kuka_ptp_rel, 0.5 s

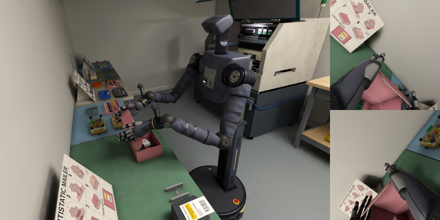R joints 27 17 -32 102 17 -43 114, 642 -17 1107, 43 89 -12, 83 -45 -33, 29, tips 55 104 74, 27 143 97, 5 153 102, -17 145 97, -40 126 81. L joints 22 14 -18 102 31 -46 94, 643 67 1106, 41 -90 -12, -84 -43 34, 30, tips 55 -104 74, 27 -143 96, 4 -154 102, -17 -145 97, -40 -123 85. Torso joints 814. Base. Camera 731 948 1613, -28 -85 -45, -94 34 -5

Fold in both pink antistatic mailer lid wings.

R: PTP_REL {A1 -7.72, A2 -2.55, A3 -1.67, A4 6.42, A5 -17.31, A6 0.48, A7 9.62}
R: SET_little({little_x -1.2, little_y -0.8, little_z 0.7})
L: PTP_REL {A1 -7.22, A2 0.46, A3 -4.25, A4 7.73, A5 -16.30, A6 4.02, A7 13.71}
L: GRIP(29.8)
